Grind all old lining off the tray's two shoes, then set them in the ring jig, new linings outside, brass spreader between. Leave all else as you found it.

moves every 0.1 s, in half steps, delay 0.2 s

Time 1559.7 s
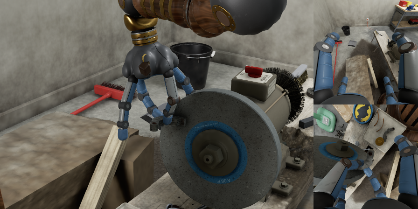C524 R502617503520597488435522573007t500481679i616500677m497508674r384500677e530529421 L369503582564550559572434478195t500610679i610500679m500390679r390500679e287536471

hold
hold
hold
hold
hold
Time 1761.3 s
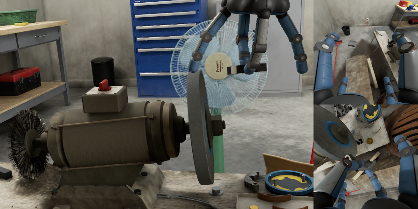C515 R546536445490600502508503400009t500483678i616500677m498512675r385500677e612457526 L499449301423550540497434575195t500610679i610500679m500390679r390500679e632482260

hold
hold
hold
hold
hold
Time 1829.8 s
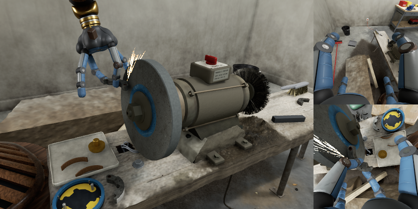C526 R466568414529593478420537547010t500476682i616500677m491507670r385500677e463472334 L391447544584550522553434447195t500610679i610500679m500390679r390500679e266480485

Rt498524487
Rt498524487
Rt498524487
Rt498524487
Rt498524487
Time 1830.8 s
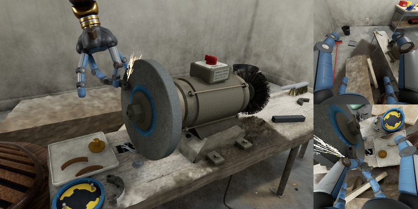C526 R466568414529593478420536547010t500476682i616500677m491507670r385500677e463472334 L391447544584550522553434447195t500610679i610500679m500390679r390500679e266480485

Rt498524487
Rt498524487
Rt498524487m514478484
Rt498524487
Rt498524487
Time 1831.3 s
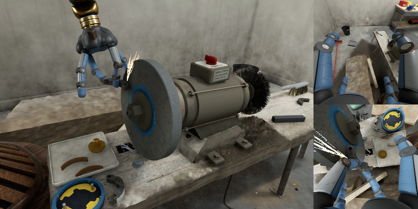C526 R466568414529593478420537547010t500476682i616500677m491507670r385500677e463472334 L391447544584550522553434447195t500610679i610500679m500390679r390500679e266480485

Rt498524487
Rt498524487
Rt498524487
Rt498524487
Rt498524487
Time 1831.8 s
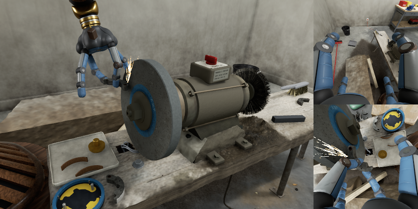C526 R466568414529593478420537547010t500476682i616500677m491507670r385500677e463472334 L391447544584550522553434447195t500610679i610500679m500390679r390500679e266480485

Rt498524487
Rt498524487
Rt498524487
Rt498524487
Rt498524487
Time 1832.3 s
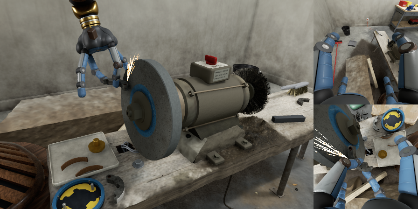C526 R466568414529593478420537547010t500476682i616500677m491507670r385500677e463472334 L391447544584550522553434447195t500610679i610500679m500390679r390500679e266480485

Rt498524487
Rt498524487
Rt498524487
Rt498524487
Rt498524487m514478483
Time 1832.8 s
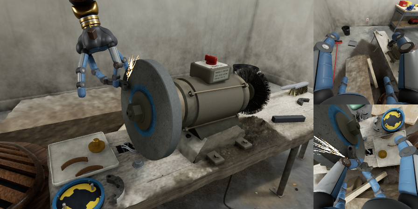C526 R466568414529593478420537547010t500476682i616500677m491507670r385500677e463472334 L391447544584550522553434447195t500610679i610500679m500390679r390500679e266480485

Rt498524487
Rt498524487
Rt498524487
Rt498524487
Rt498524487
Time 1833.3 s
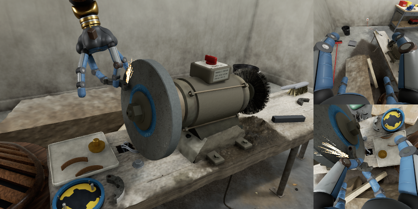C526 R466568414529593478420537547010t500476682i616500677m491507670r385500677e463472334 L391447544584550522553434447195t500610679i610500679m500390679r390500679e266480485

R500502502t498524487
R496502500498498502500t498524487e509490491
R488498503t498524487
R481492511t498524487
R483492515500498500500t498524487
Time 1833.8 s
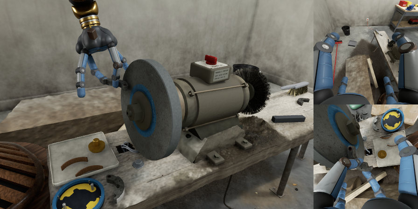C526 R465568414528593477419536546010t500476682i616500677m491506670r385500677e464472334 L391447544584550522553434447195t500610679i610500679m500390679r390500679e266480485

R491496511t498524487
Rt498524487
Rt498524487
Rt498524487
Rt498524487
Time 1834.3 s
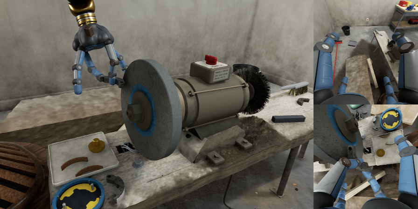C526 R463566416528593478419536546010t500476682i616500677m491506670r385500677e463473336 L391447544584550522553434447195t500610679i610500679m500390679r390500679e266480485

Rt498524487
Rt498524487
Rt498524487
Rt498524487
Rt498524487
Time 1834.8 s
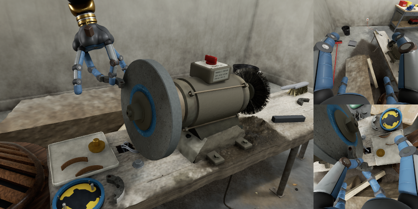C526 R463566416528593478419536546010t500476682i616500677m491506670r385500677e463473336 L391447544584550522553434447195t500610679i610500679m500390679r390500679e266480485

R496494502t498524487
R486470505t498524487
R476446506500500500500t498524487
R474432500504498506500t498524487
R477428490511494509500t498524487e518462443
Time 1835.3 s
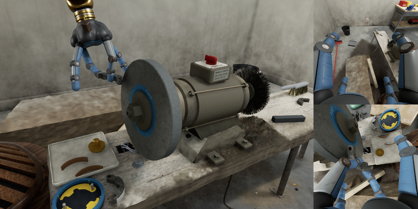C526 R460560416528593478418535546010t500476682i616500677m491506670r385500677e463472335 L391447544584550522553434447195t500610679i610500679m500390679r390500679e266480485

R484424475519490517500t498524487e523438408
R487422463524486522500t498524487e517420378
R489422457528486524500t498524487e504406365
R487428461526486522500t498524487
R488456479515492513500t498524487
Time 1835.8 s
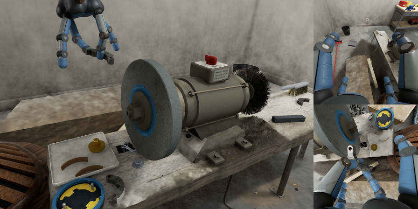C526 R455537408513599501409511541010t500476682i616500677m491506670r385500677e467457312 L391447544584550522553434447195t500610679i610500679m500390679r390500679e266480485

Rt498524487
R500502504t498524487
Rt498524487
Rt498524487
Rt498524487
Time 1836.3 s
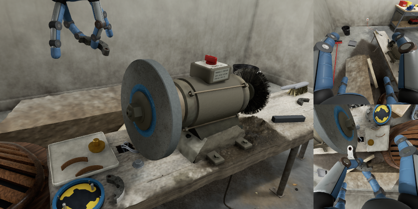C526 R454534406509599506408506539010t500476682i616500677m491506670r385500677e466450303 L391447544584550522553434447195t500610679i610500679m500390679r390500679e266480485

Rt498524487
Rt498524487m513478483
Rt498524487
Rt498524487
Rt498524487
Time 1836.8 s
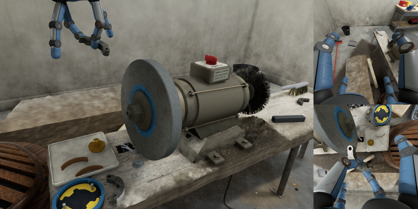C526 R454534406509599506408506539010t500476682i616500677m491506670r385500677e466450303 L391447544584550522553434447195t500610679i610500679m500390679r390500679e266480485

Rt498524487
Rt498524487
Rt498524487
Rt498524487
Rt498524487
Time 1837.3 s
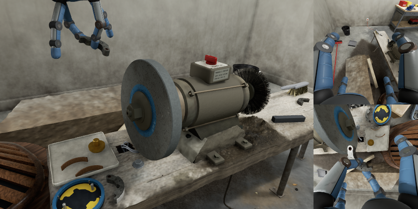C526 R454534406509599506408506539010t500476682i616500677m491506670r385500677e466450303 L391447544584550522553434447195t500610679i610500679m500390679r390500679e266480485

Rt498524487
Rt498524487
Rt498524487
Rt498524487
Rt498524487
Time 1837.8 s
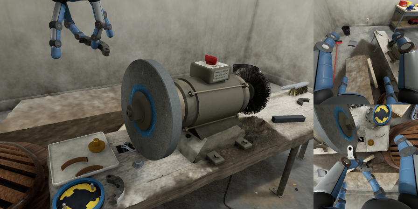C526 R454534406509599506408506539010t500476682i616500677m491506670r385500677e466450303 L391447544584550522553434447195t500610679i610500679m500390679r390500679e266480485

Rt498524487
Rt498524487
Rt498524487
Rt498524487
Rt498524487
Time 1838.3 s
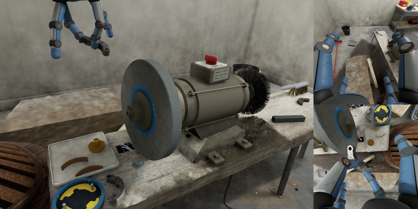C526 R454534406509599506408506539010t500476682i616500677m491506670r385500677e466450303 L391447544584550522553434447195t500610679i610500679m500390679r390500679e266480485

Rt498524487
Rt498524487
Rt498524487
Rt498524487
Rt498524487
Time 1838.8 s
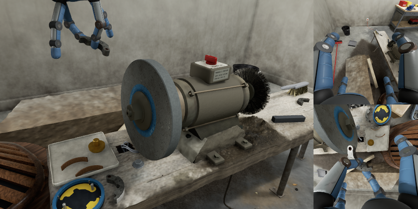C526 R454534406509599506408506539010t500476682i616500677m491506670r385500677e466450303 L391447544584550522553434447195t500610679i610500679m500390679r390500679e266480485

R496508502500506500500t498524487
R484532505502534504500t498524487
R474556506502562506500t498524487
R468566506503572508500t498524487
R467566508503574508500t498524487e403558495
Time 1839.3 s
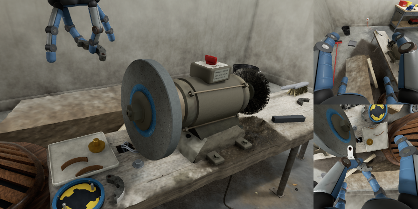C526 R451540406507600505420503560010t500476682i616500677m491506670r385500677e456459302 L391447544584550522553434447195t500610679i610500679m500390679r390500679e266480485

R469566508500574506500t498524487e408550501
R468566506500572506500t498524487
R468566506500572506500t498524487
R468566506498574506500t498524487
R472568506496574504500t498524487e423532516
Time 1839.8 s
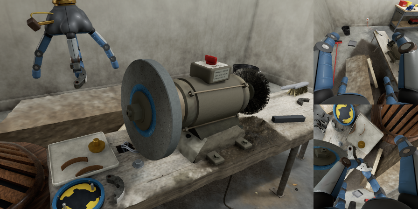C526 R442558408503600503478498598010t500476682i616500677m491506670r385500677e430474305 L391447544584550522553434447195t500610679i610500679m500390679r390500679e266480485

R476570506496572504500t498524487e431528517
R482574505496572506500t498524487e433526521
R490576505497574508500t498524487e438524527
R498580502495572508500t498524487
R502584502493572509500t498524487
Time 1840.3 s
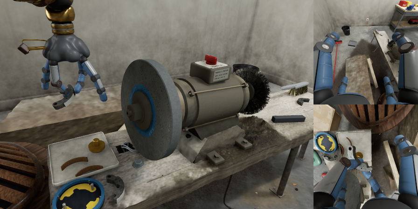C526 R436580409497600500553502585010t500476682i616500677m491506670r385500677e410484313 L391447544584550522553434447195t500610679i610500679m500390679r390500679e266480485

R508586501491572509500t498524487
R512586501490568507500t498524487
R512582501490556507500t498524487
R508576501492542505500t498524487
R502564504496522502500t498524487
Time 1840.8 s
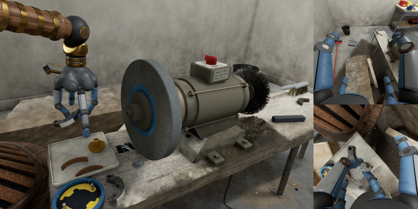C526 R438601409488599496590512542010t500476682i616500677m491506670r385500677e399491329 L391447544584550522553434447195t500610679i610500679m500390679r390500679e266480485

R498554504498508500500t498524487e507506518
R496550506t498524487
R496546504t498524487
R498526504t498524487
Rt498524487
